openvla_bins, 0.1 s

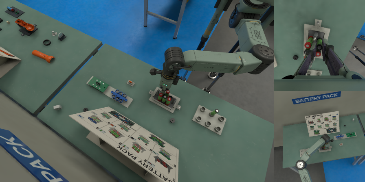R 142 -8 758, 1 45 89, 38 -83 41, 16. Base. Camera 757, -3 -44 -90

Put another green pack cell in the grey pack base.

128 128 128 128 128 128 65 128 128 128
